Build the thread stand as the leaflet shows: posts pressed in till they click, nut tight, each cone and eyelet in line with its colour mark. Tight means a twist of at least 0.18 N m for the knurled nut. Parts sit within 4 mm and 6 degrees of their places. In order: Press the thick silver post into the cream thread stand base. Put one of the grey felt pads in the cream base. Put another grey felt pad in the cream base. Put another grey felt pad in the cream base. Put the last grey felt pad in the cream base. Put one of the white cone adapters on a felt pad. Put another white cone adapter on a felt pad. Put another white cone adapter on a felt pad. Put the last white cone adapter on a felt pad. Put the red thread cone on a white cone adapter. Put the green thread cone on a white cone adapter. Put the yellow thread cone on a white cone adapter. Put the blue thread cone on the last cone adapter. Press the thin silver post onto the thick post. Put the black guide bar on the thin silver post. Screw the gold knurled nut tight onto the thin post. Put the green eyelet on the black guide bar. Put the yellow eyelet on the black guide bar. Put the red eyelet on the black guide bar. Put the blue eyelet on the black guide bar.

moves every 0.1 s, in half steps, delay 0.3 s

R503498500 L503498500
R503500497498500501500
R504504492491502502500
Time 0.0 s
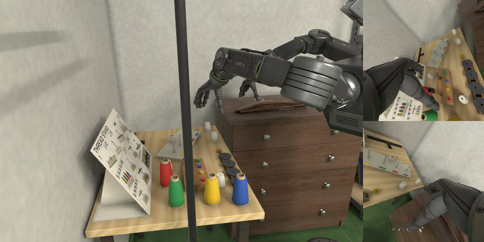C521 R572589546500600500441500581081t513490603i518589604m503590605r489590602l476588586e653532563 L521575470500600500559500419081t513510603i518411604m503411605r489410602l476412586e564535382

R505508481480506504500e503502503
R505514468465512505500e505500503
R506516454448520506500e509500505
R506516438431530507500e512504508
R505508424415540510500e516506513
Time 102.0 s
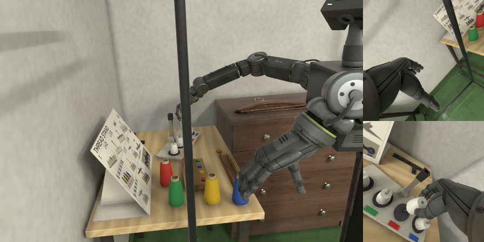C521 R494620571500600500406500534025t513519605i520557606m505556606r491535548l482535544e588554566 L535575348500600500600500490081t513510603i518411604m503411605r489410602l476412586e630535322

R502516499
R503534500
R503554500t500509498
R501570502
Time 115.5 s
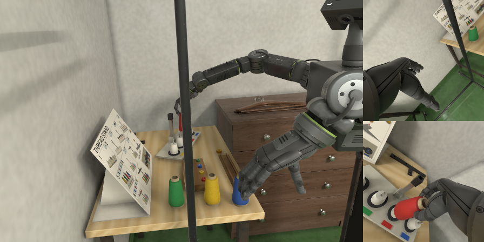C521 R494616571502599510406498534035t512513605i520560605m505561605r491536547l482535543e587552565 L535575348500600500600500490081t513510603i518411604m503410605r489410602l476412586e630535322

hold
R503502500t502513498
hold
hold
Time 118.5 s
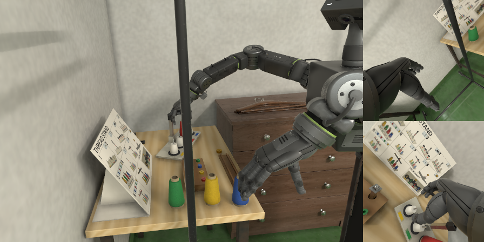C521 R492606516500600506402501481052t512507604i520572606m505571605r492534555l482532550e576545556 L535575348501600500600500490081t513510603i518411604m503410605r489410602l476412586e630535322

R486516369494468499500e439512431
R486516369494468499500e441516427
R486516369496468501500e445516423
R488516368496470501500
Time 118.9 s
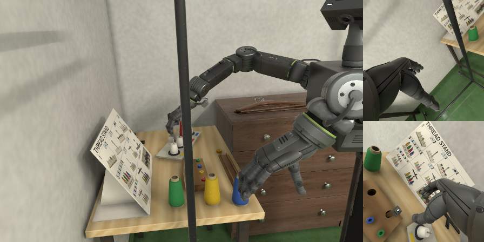C521 R490609493500600505407502464052t512507604i520572606m505571605r492534555l482532550e566546546 L535575348500600500600500490081t513510603i518411604m503410605r489410602l476412586e630535322

R489518370497470500500
R490518371497470500500
R492520380497470500500e462532412
R494522389496474501500e469530414
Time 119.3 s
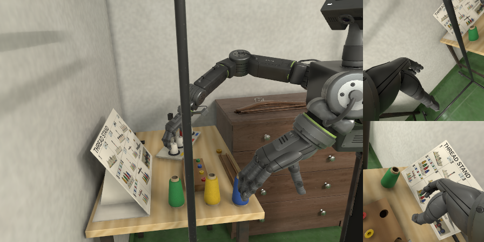C521 R487612470500600502415501447052t512507604i520572606m505571605r492534555l482532550e556549532 L535575348500600500600500490081t513510603i518411604m503410605r489410602l476412586e630535322

R496524410496480501500e475530425
R499524429497484503500e483530441
R499518454498490501500
R501514473
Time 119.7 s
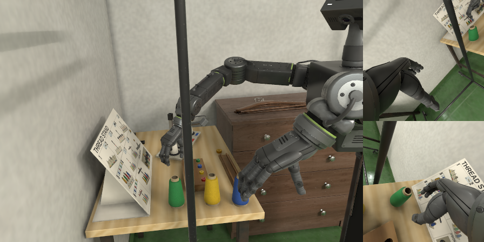C521 R486616449501600501425501434052t512507604i520572606m505571605r492534555l482532550e551554517 L535575348500600500600500490081t513510603i518411604m503410605r489410602l476412586e630535322

hold
hold
hold
hold
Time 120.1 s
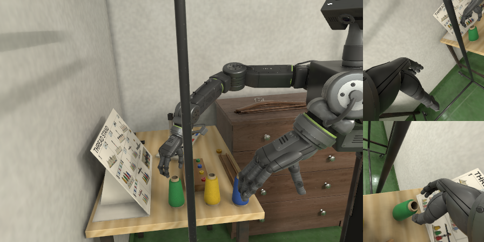C521 R485619441501600500429501429052t512507604i520572606m505571605r492534555l482532550e549557512 L535575348501600500600499490081t513510603i518411604m503410605r489410602l476412586e630535322

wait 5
R501498504
hold
hold
hold
R504514502
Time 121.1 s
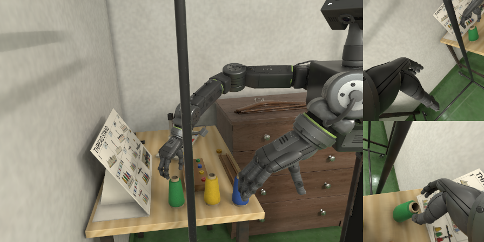C521 R485619441500600500429500429052t512507604i520572606m505571605r492534555l482532550e549557512 L535575348500600500600500490081t513510603i518411604m503410605r489410602l476412586e630535322

R507530502
R507546502
R504554502
R503552503
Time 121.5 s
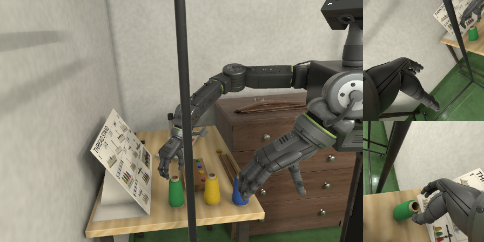C521 R485621441500600500429500429052t512507604i520572606m505571605r492534555l482532550e549558512 L535575348500600500600500490081t513510603i518411604m503410605r489410602l476412586e630535322

R503544500
R503526500
R503512500
hold
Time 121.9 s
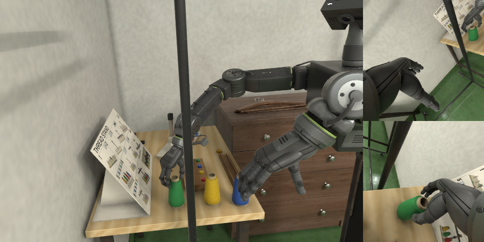C521 R485630441500600500429501429052t512507604i520572606m505571605r492534555l482532550e549564511 L535575348501600500600500490081t513510603i518411604m503410605r489410602l476412586e630535322

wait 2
Rt500507501i500496500m500495501
hold
Ri500496500m500495500
Rt500499500i500495500m500494500
